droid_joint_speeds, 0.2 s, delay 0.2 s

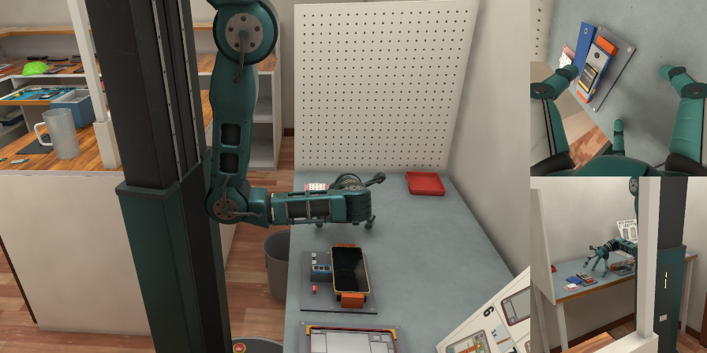R joints -12 -16 111 76 -90 95, 242 234 41, -12 58 -81, 15 -79 -59, 127, tips 0 -72 153, 62 36 152, -62 36 152. Torso joints 701. Base. Camera 316 -682 629, -27 84 -47, 96 28 -4

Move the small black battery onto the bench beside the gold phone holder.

[0.00, 0.01, 0.26, 0.00, -0.06, 0.26, 0.13, 0.000, 0.000, 0.000, 0.000, 0.000, 0.000, 0.000, 0.000, 0.000, 0.000, 0.000, 0.000, 0.00]
